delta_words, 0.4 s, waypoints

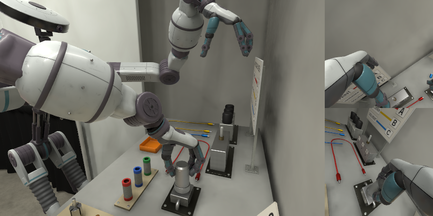R 46 358 499, 0 100 0, 96 0 26, 38, tips 23 29 153, 30 88 155, 6 86 155. L 218 1 669, 0 100 0, -88 0 47, 119, tips 22 14 152, 30 -130 154, 6 -130 154. Base. Camera 1334, -1 29 96, 100 4 0

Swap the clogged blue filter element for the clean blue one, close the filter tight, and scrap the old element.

R up 1 cw 1 close 13t500503500i500498499m500500500 L left 1 B500500500
